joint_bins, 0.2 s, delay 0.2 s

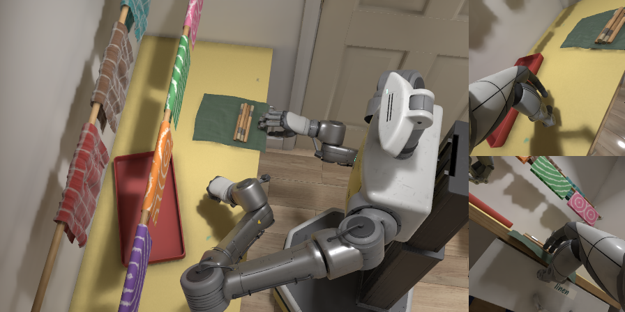R joints -35 -1 -6 113 -40 15 38, 423 -261 751, 81 6 -58, 58 4 81, 49, tips 13 18 134, 25 84 135, 6 84 135, -11 84 131. L joints 75 49 -108 134 16 -68 103, 488 59 814, 0 0 -100, -93 37 0, 10, tips 17 -32 122, 18 -70 123, 7 -47 80, -11 -43 71. Torso joints 676. Base. Camera 265 745 2441, 13 -46 -88, -96 -27 0

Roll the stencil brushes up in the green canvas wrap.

128 126 129 124 138 137 117 122 128 128 128 128 128 128 128 128 128 128 128 128 128 128 128 128 128 128 128 26 128 128 128 128 128 128 128 128 128 128 128 128 127 128 128 128
